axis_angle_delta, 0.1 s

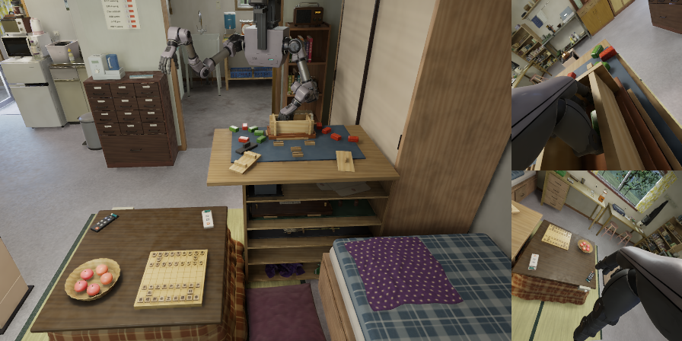R 592 -425 391, 0 0 -100, 100 0 0, 96, tips 15 -12 123, 26 105 124, 5 106 125, -16 106 122, -40 102 103. L 458 279 73, 0 0 -100, -50 87 0, 32, tips 15 -14 124, 23 -79 125, 5 -44 67, -12 -42 59, -28 -39 53. Base. Camera 2349 764 914, -80 -29 -52, -34 94 -1

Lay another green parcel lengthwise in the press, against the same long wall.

right position: 0.0 0.0 0.0; thumb: 0.0 0.0 0.0
left position: 0.0 0.1 -0.2; rotation: 0.65 -0.68 0.35 0.2; gripper: 1.8; thumb: 0.1 -0.5 0.0; index: -0.1 0.5 0.0; middle: 0.0 0.0 0.0; ring: 0.0 0.0 0.0; little: 0.0 0.0 0.0
base: 0.0 0.0 0.0
